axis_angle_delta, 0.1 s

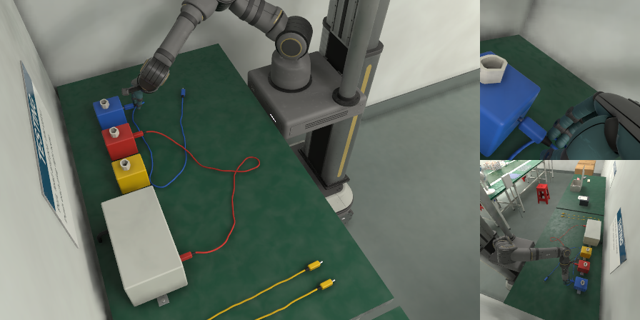R 566 -69 45, 24 0 -97, 0 -100 0, 12, tips 13 26 105, 18 51 106, 4 52 106. Base. Camera 653 960 940, -25 -59 -77, -92 40 -1

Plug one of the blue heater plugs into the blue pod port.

position: 0.1 0.0 0.0; rotation: -0.43 0.82 -0.37 0.1; gripper: 0.2; thumb: 0.0 0.6 0.0; index: 0.0 -0.6 0.0; middle: 0.0 -0.6 0.0
